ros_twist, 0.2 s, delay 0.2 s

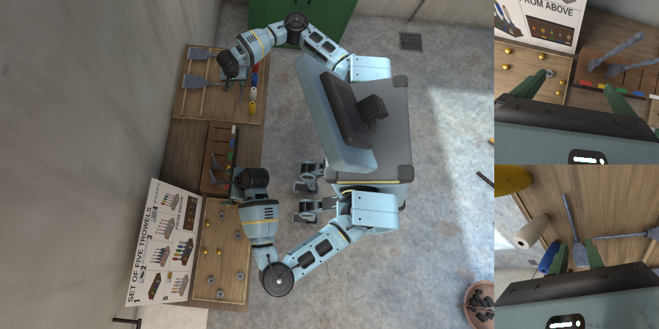R 526 -349 91, -17 -18 -97, 98 3 -18, 32. L 510 176 188, 50 0 -87, 0 -100 1, 110. Base. Camera 425 428 1282, 1 -31 -95, -99 -11 2

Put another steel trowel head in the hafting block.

right_twist: {linear: {x: -0.013, y: -0.004, z: -0.059}, angular: {x: -0.02, y: -0.03, z: -0.02}}
right_gripper: {position: 0.032}
left_twist: {linear: {x: 0.000, y: 0.000, z: 0.000}, angular: {x: 0.00, y: 0.00, z: 0.00}}
left_gripper: {position: 0.110}
cmd_vel: {linear: {x: 0.000, y: 0.000}, angular: {z: 0.00}}
